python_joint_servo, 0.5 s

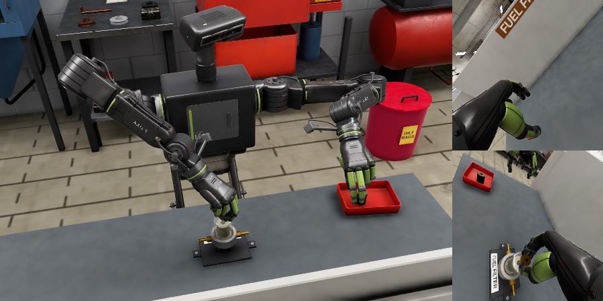R joints 145 24 -141 120 116 -19 21, 414 -40 148, -1 0 -100, 63 77 0, 17, tips 16 30 124, 23 62 125, 6 62 124, -10 43 56, -22 41 51. L joints 90 82 -73 129 62 -63 38, 463 308 189, 32 7 -94, -93 23 -30, 68, tips 15 -5 125, 23 -88 126, 6 -89 126, -10 -40 66, -21 -39 60. Torso joints 371. Base. Camera 1215 -176 967, -79 15 -60, 21 98 -4
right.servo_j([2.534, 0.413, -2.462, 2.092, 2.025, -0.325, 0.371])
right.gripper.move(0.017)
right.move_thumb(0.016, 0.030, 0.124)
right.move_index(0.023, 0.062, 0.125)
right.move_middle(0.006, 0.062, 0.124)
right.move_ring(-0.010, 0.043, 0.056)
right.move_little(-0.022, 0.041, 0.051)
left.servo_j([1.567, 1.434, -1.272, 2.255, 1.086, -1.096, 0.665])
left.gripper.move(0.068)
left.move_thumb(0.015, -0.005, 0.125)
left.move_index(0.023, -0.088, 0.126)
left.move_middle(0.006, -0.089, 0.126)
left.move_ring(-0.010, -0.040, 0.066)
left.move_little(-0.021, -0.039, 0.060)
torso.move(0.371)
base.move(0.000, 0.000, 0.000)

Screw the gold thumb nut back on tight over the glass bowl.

right.servo_j([2.665, 0.220, -2.525, 2.172, 1.505, -0.377, 1.399])
right.gripper.move(0.002)
right.move_thumb(0.016, 0.046, 0.119)
right.move_index(0.022, 0.054, 0.122)
right.move_middle(0.006, 0.056, 0.122)
right.move_little(-0.021, 0.041, 0.051)
left.servo_j([1.567, 1.430, -1.273, 2.256, 1.081, -1.099, 0.669])
left.move_thumb(0.015, -0.006, 0.125)
left.move_little(-0.022, -0.040, 0.059)
